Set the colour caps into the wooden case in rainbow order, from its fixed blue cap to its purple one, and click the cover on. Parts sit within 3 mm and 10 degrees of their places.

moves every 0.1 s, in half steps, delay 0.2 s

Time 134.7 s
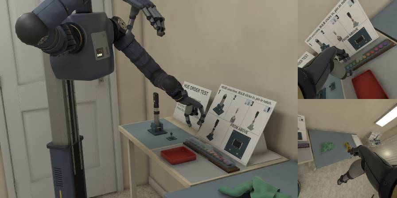C514 R498521562500600500592500461096t515488623i521606624m504606625r487607622l472604602e417513532 L548633659503600501407503463032t515477624i524429625m506430625r490460566l478461559e511594729

hold
hold
hold
hold
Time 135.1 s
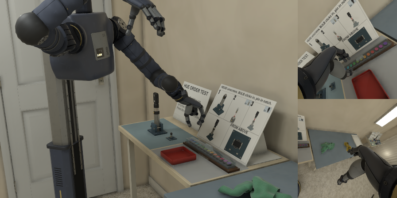C514 R498521562500600500592500461096t515488623i521606624m504606625r487607622l472604602e417513532 L548633659503600501407503463032t515477624i524429625m506430625r490460566l478461559e511594729

hold
hold
hold
hold
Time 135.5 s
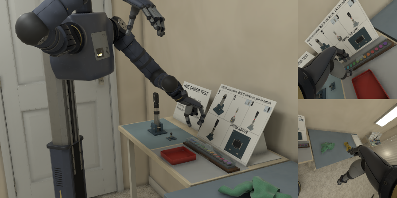C514 R498521562500600500592500461096t515488623i521606624m504606625r487607622l472604602e417513532 L548633659503600501407503463032t515477624i524429625m506430625r490460566l478461559e511594729

done
